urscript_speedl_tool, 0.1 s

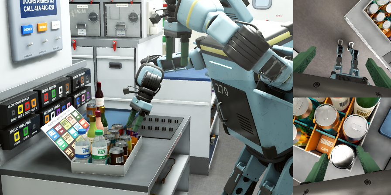R -64 546 1653, -39 90 -17, -41 0 91, 62. L 95 204 1309, 0 100 0, -33 0 94, 110. Base. Camera 639, 0 25 97, 100 0 0

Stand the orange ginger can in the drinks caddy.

speedl(in_tool([0.064, 0.036, -0.132, -0.02, 0.00, 0.04]), a=5) # right
rq_move(110) # right
speedl(in_tool([0.000, 0.000, 0.000, 0.00, 0.00, 0.00]), a=5) # left
rq_move(0) # left
set_base([0.000, 0.000, 0.00])
